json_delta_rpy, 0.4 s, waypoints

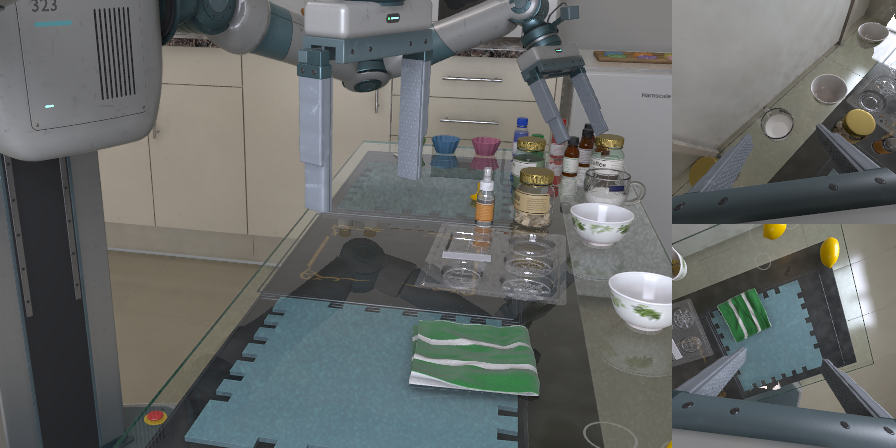R 655 -33 984, 0 0 -100, 0 -100 0, 128. L 547 729 885, 57 -11 -82, -18 -98 1, 109. Camera 1082 -575 1189, -61 71 -34, 76 65 1

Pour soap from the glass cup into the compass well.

{"right": {"position": {"x": -0.3, "y": -0.1, "z": 0.2}, "rotation": {"roll": 0.1, "pitch": 0.0, "yaw": 0.0}}, "left": {"position": {"x": 21.4, "y": 11.2, "z": -27.9}, "rotation": {"roll": 0.4, "pitch": 0.0, "yaw": 0.4}}}
